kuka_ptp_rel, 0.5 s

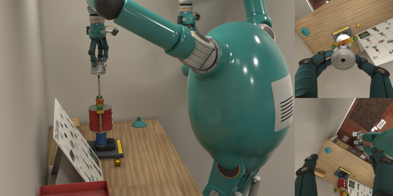R joints -25 145 58 118 -44 77 67, 308 -182 380, 0 -1 -100, -99 17 0, 126, tips 0 -75 146, 12 74 147, -12 74 147. L joints 128 77 -105 103 -62 86 153, 430 262 373, 2 1 -100, -31 95 0, 48, tips 0 33 145, 12 -32 146, -12 -33 146. Torso joints 486. Base. Camera -818 1646 745, 57 -78 -27, -81 -59 -2

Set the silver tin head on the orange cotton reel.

R: PTP_REL {A1 0.09, A2 -0.01, A3 0.04, A4 0.10, A5 0.03, A6 0.01, A7 0.11}
L: PTP_REL {A1 -0.92, A2 0.44, A3 -0.28, A4 1.49, A5 -0.86, A6 -1.39, A7 0.62}
L: GRIP(33.6)
